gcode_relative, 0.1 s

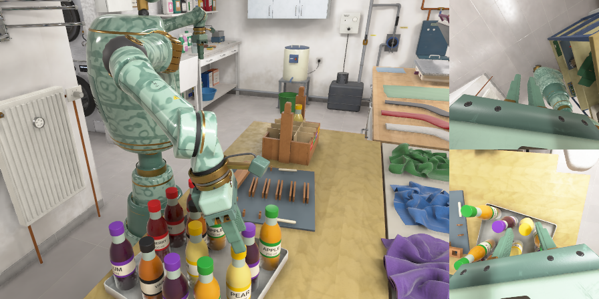R 19 -821 1054, 30 -15 -94, -44 -90 0, 46. L 414 494 1160, 0 0 -100, 3 -100 0, 16. Base. Camera -180 -1239 1440, 35 84 -42, 92 -39 -2

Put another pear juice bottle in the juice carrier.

T1 G91 G1 X0.0 Y-0.1 Z-9.3
